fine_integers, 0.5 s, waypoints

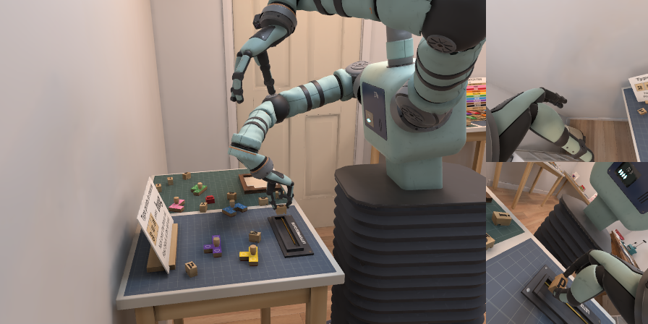R 365 68 57, 0 0 -100, -99 -14 0, 12, tips 13 22 104, 13 57 105, 5 37 54. L 435 352 407, 0 1 -100, -64 -77 -1, 81, tips 13 10 103, 18 -89 104, 3 -90 105. Base. Camera 446 1021 497, 2 -95 -31, -100 -1 -4
36534,6844,5717,23658,-20629,-59,1202,1276,2237,10429,1322,5673,10514,537,3726,5356,43496,35240,40688,-29430,10664,-4,8060,1275,1036,10330,1780,-8908,10424,346,-8958,10523,0,0,0

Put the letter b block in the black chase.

36486,6708,4030,24475,-21338,1458,0,1378,3521,10110,1478,4392,10173,538,3728,5346,43501,35214,40694,-29422,10661,0,8060,1275,1036,10330,1780,-8908,10424,346,-8958,10523,0,-1,0
